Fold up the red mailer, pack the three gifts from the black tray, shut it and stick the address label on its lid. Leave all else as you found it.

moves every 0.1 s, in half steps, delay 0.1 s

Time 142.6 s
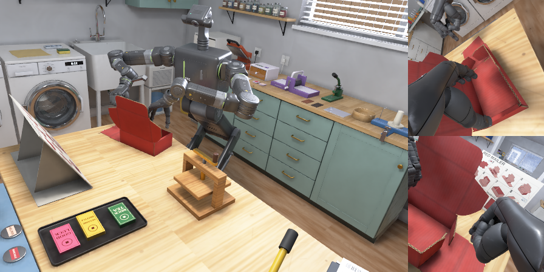C528 R415660600509590457464463414000t522544581i518546624m507544575r490540567l478538560e384624713 L464660571497599489584497446079t515498624i521406626m504403625r487402621l472402606e560623557

R489520475 L480542514t500493500i500512500m500512500r500512500l500509502
R488522473e497506475 L485548511t500491500i500503500m500501500r500506500l500505501
R486524470e500512473 L490552506t500499500i500501500m500501500r500501500
R487526468e500514473 L497550505t500498500i500502500m500501500r500503500l500503500
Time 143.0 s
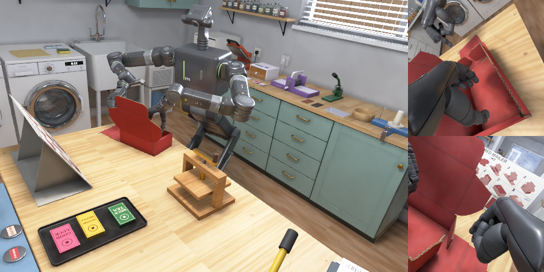C528 R412664595509590457464463414000t521544580i518548625m507544575r490540567l478538560e384626709 L460668573497599490584497446056t515488624i521417625m504417625r487416621l472414609e557627557

R488530471 L499546504t501485498i500511499m500507499
R491532475 L502542502t500499500i500503500m500503500
R496532481 L502534500i500500501m500502500
R499532485 L502530500i500497501
